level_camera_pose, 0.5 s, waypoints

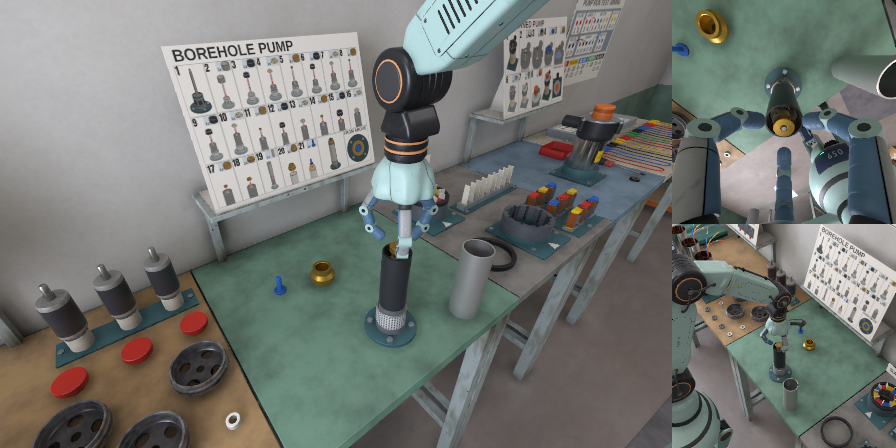R 95 323 438, 1 100 0, 84 -1 -55, 47, tips 0 -32 140, 27 16 140, -27 16 140. Base. Camera 1336, -2 55 84, 100 3 0
R524581360501600500584499445047t500500500i500500500m500500500 B500500500

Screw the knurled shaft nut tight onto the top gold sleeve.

R524581360501600500584499445142t500450507i544525507m456525507
